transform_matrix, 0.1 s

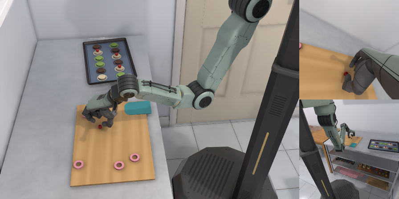R 499 397 834, 3 0 -100, 100 9 3, 16, tips 22 32 129, 23 81 131, 8 52 89, -14 48 80. Base. Camera -112 1126 1796, 35 -66 -67, -89 -46 0
matrix: -0.088 0.996 0.028 0.499 0.996 0.088 0.001 0.397 -0.001 0.028 -1.000 0.834; gripper: 0.016; thumb: 0.022 0.032 0.129; index: 0.023 0.081 0.131; middle: 0.008 0.052 0.089; ring: -0.014 0.048 0.080
base: 0.000 0.000 0.000

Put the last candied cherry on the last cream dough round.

matrix: -0.088 0.996 0.028 0.499 0.996 0.088 0.002 0.396 0.000 0.028 -1.000 0.829; thumb: 0.023 0.031 0.129; ring: -0.013 0.049 0.079
